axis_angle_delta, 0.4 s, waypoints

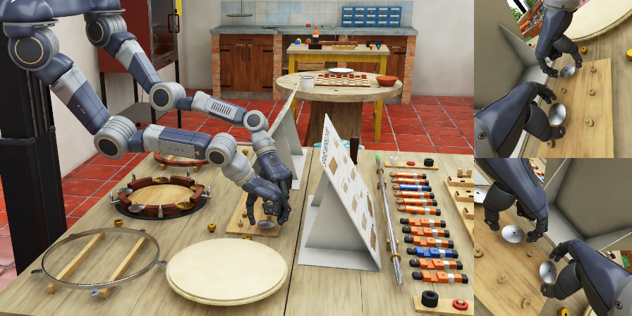R 655 -142 34, 2 0 -100, 96 26 2, 57, tips 15 10 124, 24 83 126, 7 83 125, -10 40 66, -21 39 59. L 654 -23 33, 1 -2 -100, -64 77 -2, 58, tips 15 -10 125, 24 -83 126, 6 -83 125, -10 -41 66, -22 -39 59. Base. Camera 829 -1405 654, -19 93 -33, 98 19 -1

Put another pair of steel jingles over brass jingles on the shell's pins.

right position: 0.0 0.0 -0.8; rotation: -0.54 -0.82 0.21 0.1; gripper: 5.8; thumb: 0.0 0.0 0.0; index: 0.0 0.0 0.0; middle: 0.0 0.0 0.0; ring: 0.0 0.0 0.0; little: 0.0 0.0 0.0
left position: 0.1 0.0 -0.7; rotation: -0.19 -0.91 0.37 0.1; gripper: 5.8; thumb: 0.0 0.0 0.0; index: 0.0 0.0 0.0; middle: 0.0 0.0 0.0; ring: 0.0 0.0 0.0; little: 0.0 0.0 -0.1
base: 0.0 0.0 0.0
